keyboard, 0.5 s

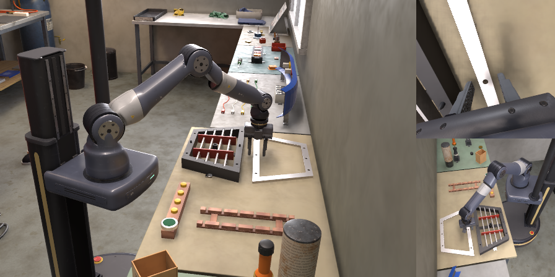R 211 774 1503, 0 100 -1, 99 0 -12, 47. Camera 1579, 1 43 90, 100 -2 0

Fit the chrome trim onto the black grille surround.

> f8 x40
